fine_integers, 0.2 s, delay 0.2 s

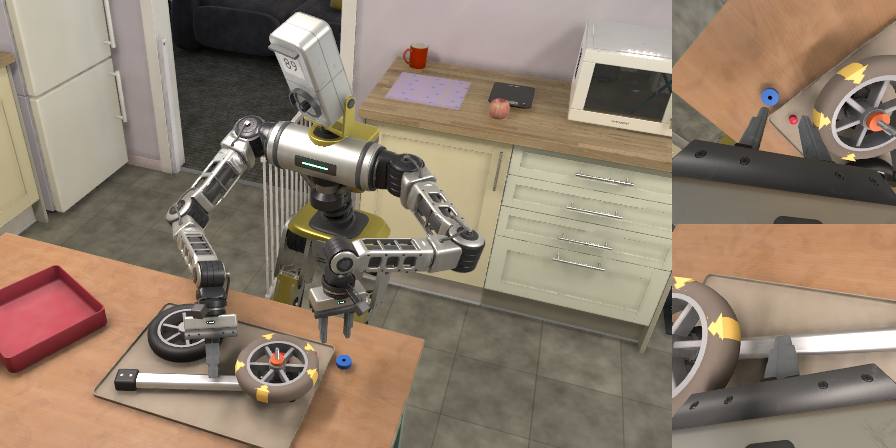R 636 22 46, 55 35 -76, 54 -84 0, 0. L 471 231 109, 4 0 -100, 71 -71 2, 44. Base. Camera 1440 645 1118, -76 -33 -56, -42 91 4
63609,2246,4599,-26672,-7743,-9843,0,47131,23121,10867,28916,12002,590,4360,0,0,0

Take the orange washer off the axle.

63582,2172,3293,-26847,-7774,-9521,0,49251,21839,12143,29876,8337,2889,4360,-2,0,-2
